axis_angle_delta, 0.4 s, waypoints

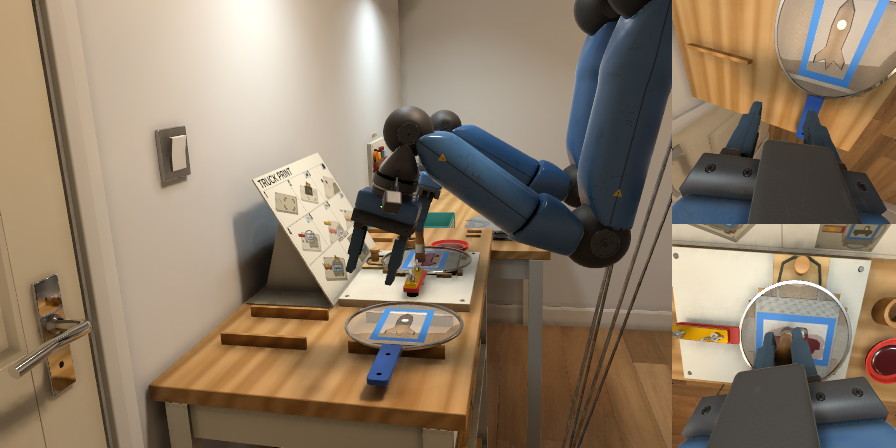R 464 -150 119, 29 8 -95, 25 -97 -1, 20. L 470 282 151, 29 5 -96, -96 2 -29, 54. Base. Camera 257 1169 443, 28 -93 -23, -96 -27 -6

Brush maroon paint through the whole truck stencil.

right position: 0.4 -3.3 -0.1; rotation: -0.93 0.36 -0.11 0.4; gripper: 0.0
left position: 0.1 0.0 0.0
base: 0.0 0.0 0.0
